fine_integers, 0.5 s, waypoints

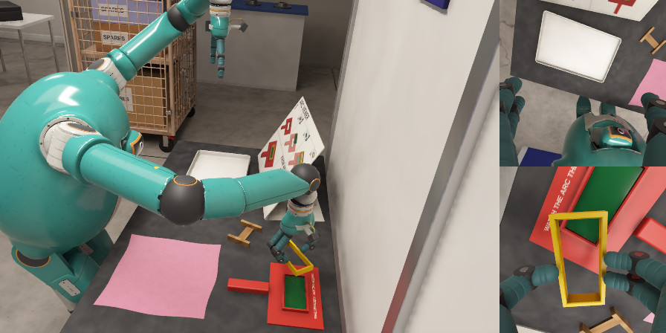R 581 -339 65, 1 0 -100, -95 -32 -1, 44, tips 0 -32 130, 12 28 131, -12 28 131. L 422 124 423, 0 0 -100, 0 -100 0, 126, tips 0 75 145, 12 -74 147, -12 -74 147. Base. Camera 304 -1091 773, 17 85 -50, 99 -16 6
58089,-33886,6541,-25460,18293,-27,4354,0,-3229,12950,1152,2835,13107,-1151,2834,13105,42157,12438,42341,31397,38,6,12610,0,7515,14544,1151,-7404,14655,-1152,-7405,14655,0,0,0

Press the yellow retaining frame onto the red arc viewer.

57626,-40697,5941,-20104,24050,-10,2854,0,-2433,12652,1152,2136,12895,-1151,2135,12893,42151,12359,42414,31400,27,15,12610,0,7515,14544,1152,-7404,14655,-1151,-7405,14655,-18,20,-4
